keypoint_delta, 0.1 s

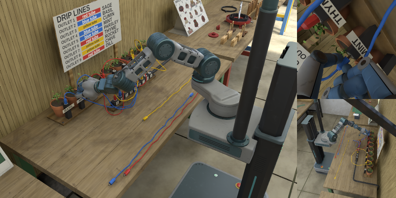R -360 791 1184, -75 46 48, -50 9 -86, 4, tips 0 -22 159, -17 0 123, 0 1 148, 23 0 94. Base. Camera 916, -1 58 82, 100 1 0

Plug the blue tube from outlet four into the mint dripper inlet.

R500500500499502496503502504t500517491i494500490m500488491r501500505 B500500500
